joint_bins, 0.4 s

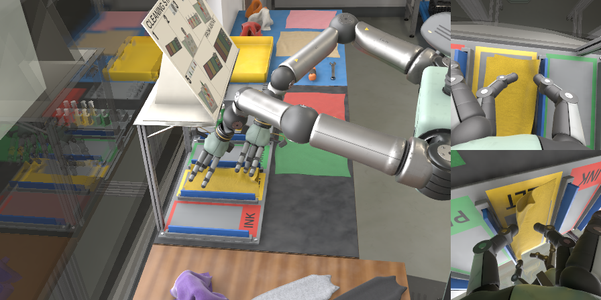R joints 109 22 -118 92 -40 11 70, 632 12 60, 24 43 -87, -16 90 40, 26, tips 0 -23 145, 23 103 129, 0 21 146, -23 99 132. L joints 103 0 -119 55 -58 -3 -109, 786 31 60, 54 5 -84, 18 -98 6, 26, tips 0 22 145, 23 -102 129, 0 -21 146, -23 -102 129. Torso joints 603. Base. Camera 195 1290 1097, 30 -76 -58, -94 -33 -7

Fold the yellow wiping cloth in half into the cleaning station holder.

137 141 124 142 133 121 125 53 128 128 128 128 128 128 128 128 128 128 128 128 133 127 130 137 126 119 135 53 128 128 128 128 128 128 128 128 128 128 128 128 129 128 128 128
